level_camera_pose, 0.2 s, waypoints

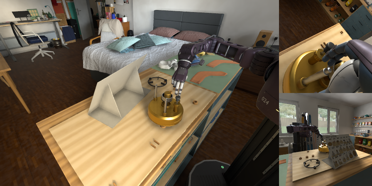R 205 396 585, 0 100 -1, -48 -1 -88, 60, tips 13 3 104, 20 75 105, 5 76 105, -8 34 54, -18 33 48. Base. Camera 573, -1 58 82, 100 1 0
R551599396500600499452499412060t500500500i500500500m500500500r500500500l500500500 B500500500

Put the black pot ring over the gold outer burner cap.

R551598396500600499452500412060t500501500i500501500m500501500r500500501l500500501
